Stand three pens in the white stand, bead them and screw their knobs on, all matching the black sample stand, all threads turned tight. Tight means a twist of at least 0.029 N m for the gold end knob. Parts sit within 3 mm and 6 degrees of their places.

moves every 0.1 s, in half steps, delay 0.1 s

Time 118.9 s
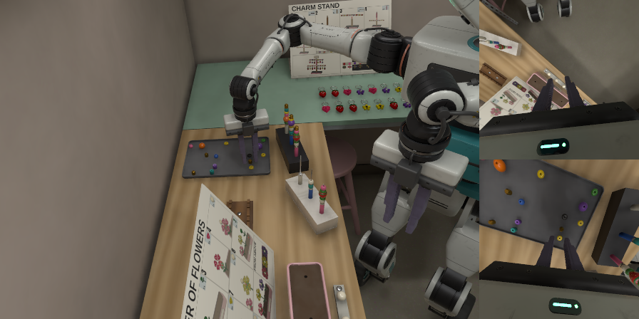C541 R488705486500600500599500515026e528626548 L559643365500600500576500434030e631596363

hold
R502518498
R504536498
R502538500
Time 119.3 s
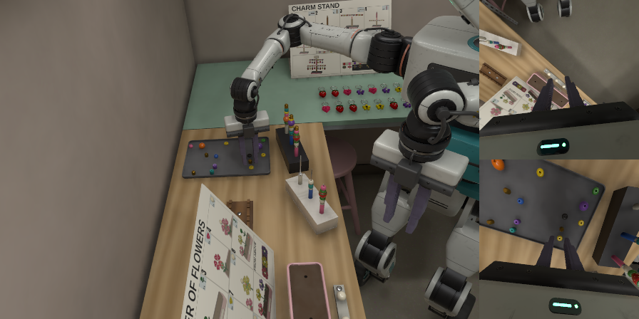C541 R488708486500600500599500515026e528626548 L559643365500600500576500434030e631595363

R502530500
R500516500
hold
R500500500
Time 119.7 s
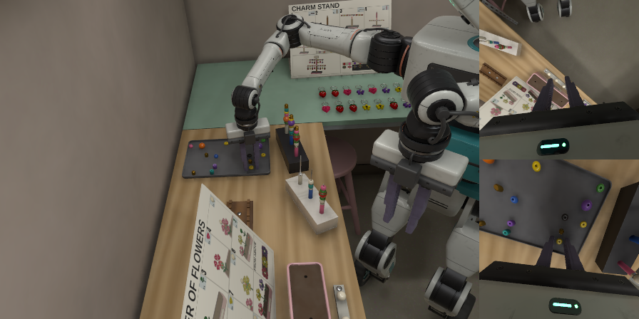C541 R488713486500600500599500515026e527626547 L559643365500600500575500434030e631595363

hold
hold
R500500500500502500474
hold
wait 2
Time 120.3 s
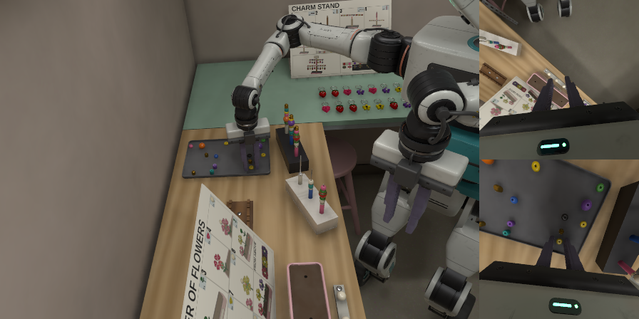C541 R488713486500600500599500514026e527626547 L559643365500600500575500434030e631596363

hold
hold
R500488500
R502468498
